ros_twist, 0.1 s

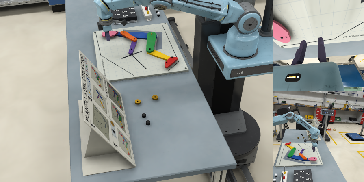R -171 -625 75, 0 0 -100, 100 7 0, 33. Base. Camera 1468 -710 1061, -76 10 -64, 17 98 -5

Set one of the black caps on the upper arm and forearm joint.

twist: {linear: {x: 0.283, y: -0.021, z: -0.002}, angular: {x: 0.00, y: -0.01, z: 0.84}}
gripper: {position: 0.027}
cmd_vel: {linear: {x: 0.000, y: 0.000}, angular: {z: 0.00}}
